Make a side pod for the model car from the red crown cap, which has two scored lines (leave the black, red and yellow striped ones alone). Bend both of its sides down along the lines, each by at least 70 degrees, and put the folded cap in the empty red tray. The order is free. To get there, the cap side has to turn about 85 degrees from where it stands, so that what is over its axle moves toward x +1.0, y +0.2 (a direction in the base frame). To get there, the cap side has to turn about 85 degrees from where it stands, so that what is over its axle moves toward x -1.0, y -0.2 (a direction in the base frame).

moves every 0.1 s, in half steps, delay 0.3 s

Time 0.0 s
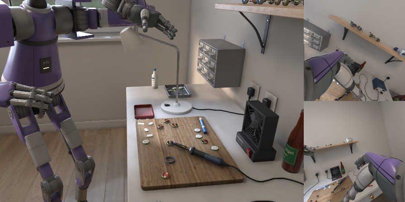C523 R424562402570551550571459443096t515488623i521606624m504606625r487607622e314573429 L508523464538550422414487450096t515512623i521394624m504394625r487393622e494518554

hold
Rm500498500
Ri498500500m500481499r500489501
Ri496500500m500456485r500458494
Ri495500500m502445462r502436467
Rm502458456r503449447
Ri498500500m502482468r502477457
Rr501496479
Rm500499494r500499493
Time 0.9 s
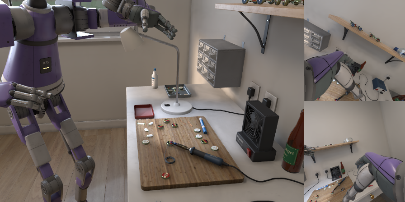C523 R424562402570551550571459443072t515488623i516604624m506545585r490540581e314573429 L508523464538550422414487450096t515512623i521394624m504394625r487393622e494518554

Ri500499500m500500496r500500495 L500500500
R511502501498500504500t500506501i500494501r500501496 L488492497503510504500
R527504500494500508500t500511501i500489501 L473482492505524507500
R539504501490500511500t500512501i499485498 L460474490507532508500
R542506500492500512500t500511499i499486492 L458474491509534509500
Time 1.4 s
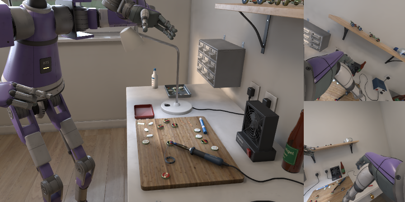C523 R425562402570552550571459443069t515489623i516603624m506544575r490540567e314573428 L507523463535551422413487452096t515512623i521394624m504394625r487393622e494518554

R542506500492500512500t500511494i500487485 L456474494507536508500
R542506500490502511500t500513485i501489485 L454474498506538505500
R542504500490502511500t500511484i500497492 L454476503507538503500
R542504500492500512500t501508488i501497497 L455478505506538501500e492486531
R542506500492500512500i500498499 L456480508504538500500e491490533
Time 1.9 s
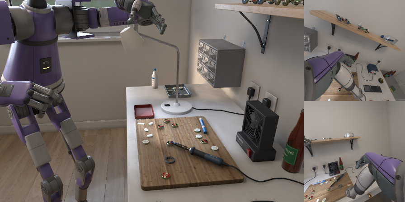C523 R435564402563563545575462446037t516510618i515579611m506544575r490540566e320568417 L494516461506558419403483480096t515512623i521394624m504394625r487393622e493515559

R541506502492500512500t500502501i501497499m500500499r500500499 L457482511504538500500
R541506502492500512500t501511497i502488496m500500497r500500497 L456484514505538498500
R542506500490500511500t500501499i500499500m500499500r500499500 L456484517504538497500
R542506500490500511500r500500501 L458486518502538496500
R542506500492502512500 L462488519501536494500
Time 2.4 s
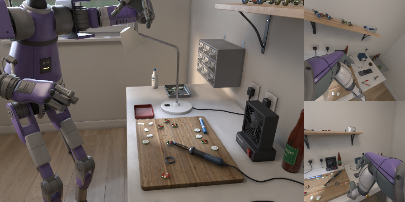C523 R446566402556573540579467449024t516519608i517573607m506544574r490540565e332567410 L481511464479562425402484514096t515512623i521394624m504394625r487393622e491513566

R541506502491502514500 L460492523501538494500
R541506502490500511500i500501500 L461494526501538494500
R541506502490500511500 L463496527500536491500
R542506500492500512500 L463498527500536491500
R544504501492500512500 L465500527500536491500
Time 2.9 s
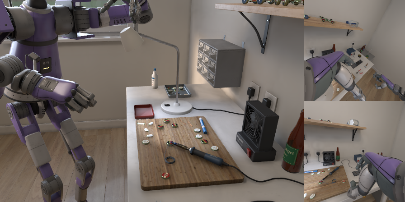C523 R459568402547582533583472452025t516519606i516575608m506543574r490540566e347568406 L468508471456566438414489550096t515512623i521394624m504394625r487393622e487514574

R542506500490500511500 L466502528498536490500
R541506502490500511500 L467504531498536490500
R541506502492500512500 L467506531498536490500e479500534
R542506500492500512500 L469508532496536489500
R542506500490502511500 L471512533496536489500
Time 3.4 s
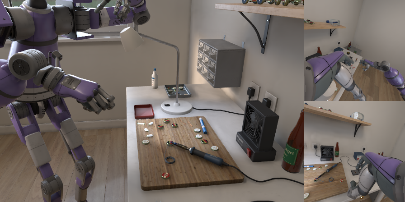C523 R469570402538588527586478454025t516519606i516575608m506543574r490540566e362567404 L459509479446569452432497573096t515512623i521394624m504394625r487393622e483516582

R541508502490502511500 L473516534496538489500
R541508502490500511500 L476518533496536489500
R542508500492500512500 L476520533495536491500
R544506501492500512500 L475522534495538491500
R541506502490500511500 L477526533493536492500
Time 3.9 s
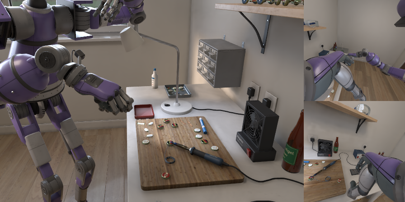C523 R480572402528594520588484455025t516519606i516575608m506543574r490540566e376563405 L451512488440574469460505591096t515512623i521394624m504394625r487393622e477516591

R541506502490500511500 L480530533493536492500
R543506503492500512500 L480534533495538493500
R544508501492500512500 L482538533494538495500
R542508500490500511500 L484546532494536499500
R542506500490500511500 L484556534495538502500
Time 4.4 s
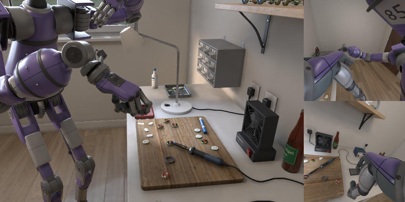C523 R491574402517598513589490456025t516519606i516575608m506543574r490540566e391558408 L445520498438577486494513599096t515512623i521394624m504394625r487393622e471515597

R541506502490500511500 L486570533496536503500
R543508503490500511500 L490588531500532504500
R544508501490500511500 L498600528505522503500
R544508501490502511500 L506604525511508501500
R530504501494502508500 L506576516512502499500
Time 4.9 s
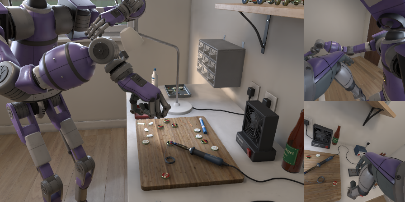C523 R502577402506600505590497457025t516519606i516575608m506543574r490540566e405550413 L441537507434575504525517595096t515512623i521394624m504394625r487393622e468515600

L503534508
R503500499 L500506500
hold
L500500500
hold
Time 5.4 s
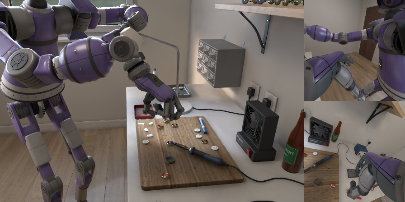C523 R508578402500600500590500456025t516519606i516575608m506543574r490540566e413544419 L441553511434574512529511595096t515512623i521394624m504394625r487393622e468516600

R500502500 L500502500
R500516500e502518501 L501510498502500501500e501508498
R500534500501498503500e505544503 L501524498e503520499
R499550502e508568502 L500540500501500503500e501530498
R500552500e506576501 L500550500e500532500
R500552500e505574504 L500554500e501532498
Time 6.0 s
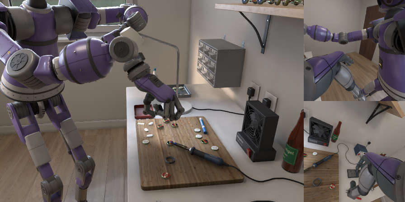C523 R508580402500600500590500456025t516519606i516575608m506543574r490540566e413549419 L442554511434574512529510595096t515512623i521394624m504394625r487393622e469518599

R498548499e505566504 L500548500e501530498
R500540500e504558502 L500540500e498526499
R502536501e504554500 L500540500e498526499
R500540500e505556503 L500544500e498530499
R500538500e505554503 L500542500e498530499
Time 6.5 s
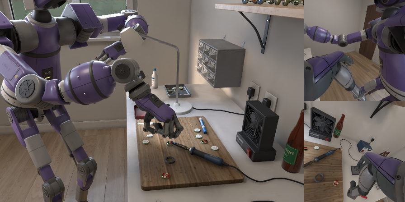C523 R508594402499600501590501457025t516519606i516575608m506543574r490540566e415567420 L442567511433573512529511595096t515512623i521394624m504394625r487393622e469527599

R500536500e505552503 L500540500e498528499
R500534500e505552504 L500538500499500497500e498528499
R500530500498500499500e506550505 L500532500e496526500
R503518499e507540508 L500522500e496518500
Re505516507 Le499506502
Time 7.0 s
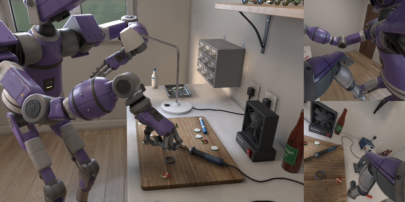C523 R508606402499600501590501457025t516519606i516575608m506543574r490540566e416582420 L442580511434574512529511595096t515512623i521394624m504394625r487393622e469534598

hold
hold
hold
hold
R505532504501500498500
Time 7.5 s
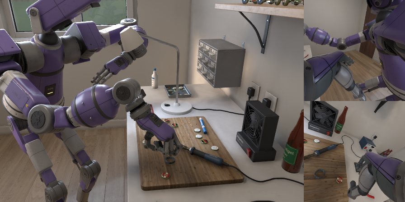C523 R508607402500600500590500457025t516519606i516575608m506543574r490540566e417587421 L441582511434574512529511595096t515512623i521394624m504394625r487393622e469537598

R508560511
R510576511500498500500
R510572511500496500500
R510572511
R509568509500498500500e496512509
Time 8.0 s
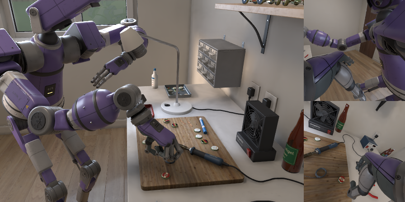C523 R509616404500600500590500457025t516519606i516575608m506543574r490540566e416590424 L442582511434574512529511595096t515512623i521394624m504394625r487393622e469537598

R505550507e494506499
R502526501e495502493
R500514500e495502496
R500512500e497502501
R500508500
